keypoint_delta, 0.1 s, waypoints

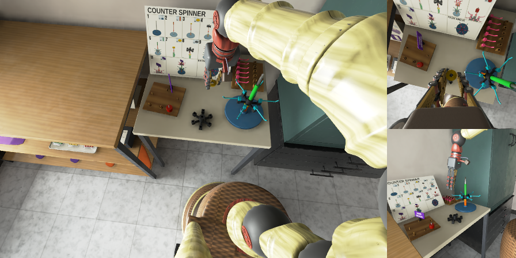R 74 509 431, -4 98 20, 99 1 16, 28. Base. Camera 731, 0 91 42, 100 0 0

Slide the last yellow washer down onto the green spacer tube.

R557459496540501508485500492 B500500500
